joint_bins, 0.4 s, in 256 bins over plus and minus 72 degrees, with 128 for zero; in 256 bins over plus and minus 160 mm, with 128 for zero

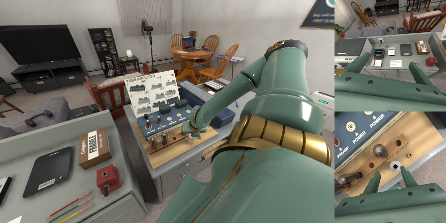R joints 5 108 -44 140 55 -62 133, 283 -450 114, 24 -25 -94, -73 -69 0, 56. L joints 14 82 57 121 -119 115 -42, 373 426 559, 82 -18 -55, -40 -86 -32, 110. Torso joints 321. Base. Head -50 40. Camera 127 -65 606, 49 -59 -64, -77 -64 0

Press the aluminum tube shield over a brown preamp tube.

127 126 123 124 121 133 128 129 128 128 128 128 128 128 128 255 128 128 128 128 128 128
